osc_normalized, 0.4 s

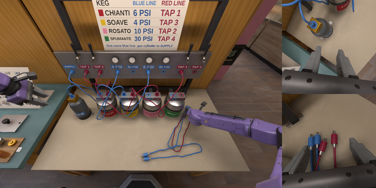R 576 -392 44, 62 -36 -69, -51 -86 -1, 94. L 454 476 329, 31 -15 -94, -90 -37 -24, 38. Base. Head 1 48. Camera 129 1 738, 67 1 -74, 1 -100 0

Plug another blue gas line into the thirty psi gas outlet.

[0.005, -0.038, -0.116, 0.011, 0.015, -0.045, -1.00, 0.000, 0.000, 0.000, 0.000, 0.000, 0.000, 0.18, 0.000, 0.000, 0.000, 0.000, 0.000]
